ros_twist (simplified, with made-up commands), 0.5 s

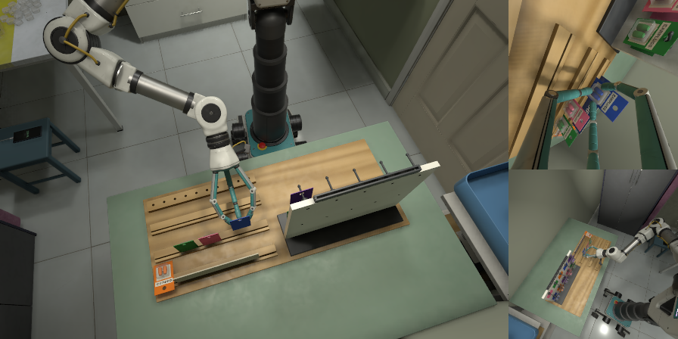R 591 -184 89, 75 11 -66, 65 9 76, 27, tips 0 -9 200, 22 12 201, -22 12 201. Base. Camera 851 -149 889, -44 3 -90, 13 99 -4

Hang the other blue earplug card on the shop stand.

twist: {linear: {x: -0.063, y: 0.193, z: 0.107}, angular: {x: 0.02, y: -0.10, z: 0.00}}
gripper: {position: 0.012}
thumb: {thumb_x: 0.000, thumb_y: 0.000, thumb_z: 0.000}
index: {index_x: 0.000, index_y: 0.000, index_z: 0.000}
middle: {middle_x: 0.000, middle_y: 0.000, middle_z: 0.000}
cmd_vel: {linear: {x: 0.000, y: 0.000}, angular: {z: 0.000}}
